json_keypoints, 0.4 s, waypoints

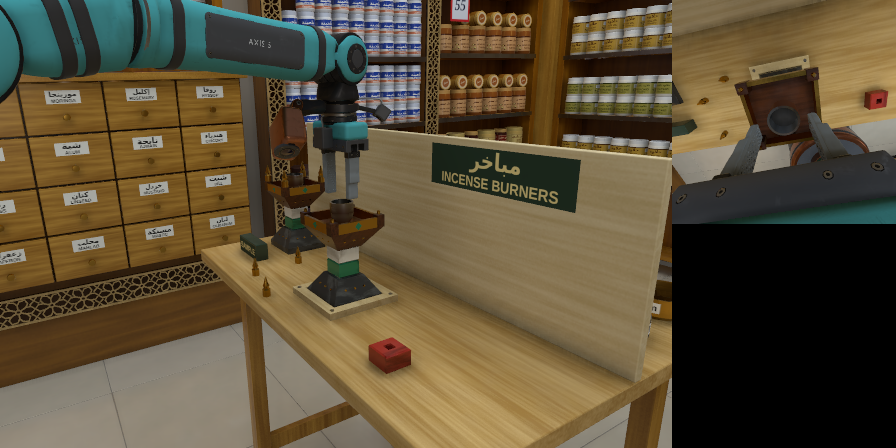R 744 24 213, 0 0 -100, -22 -98 0, 60. Camera 110 -587 395, 68 68 -27, 70 -72 -3
{"arm": {"points": [743.9, 24.4, 333.0, 752.7, 63.2, 213.0, 735.1, -14.4, 213.0]}}

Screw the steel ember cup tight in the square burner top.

{"arm": {"points": [743.8, 25.1, 303.0, 752.6, 64.0, 183.0, 735.0, -13.6, 183.0]}}
